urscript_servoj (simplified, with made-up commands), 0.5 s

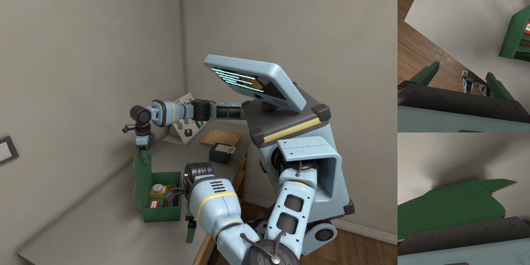R joints 118 -3 -78 42 83 -100 38, 626 -18 221, 0 0 -100, 10 -99 0, 63. L joints 107 69 -79 135 81 -91 71, 391 290 158, 16 2 -99, 10 -99 0, 110. Torso joints 422. Base. Camera 304 798 754, 9 -89 -44, -100 -9 -2
right: servoj([2.0577, -0.0492, -1.3584, 0.7258, 1.4475, -1.7536, 0.6656])
right: rq_move(109)
left: servoj([1.8603, 1.2084, -1.3792, 2.3590, 1.4161, -1.5934, 1.2413])
left: rq_move(1)
set_torso([0.422])
set_base([0.000, 0.000, 0.0000])

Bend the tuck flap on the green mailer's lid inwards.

right: servoj([1.9866, 0.1118, -1.3618, 1.1264, 1.4679, -1.7605, 0.8992])
left: servoj([1.8597, 1.2064, -1.3797, 2.3509, 1.4165, -1.5927, 1.2354])
set_base([0.000, 0.000, 0.0005])
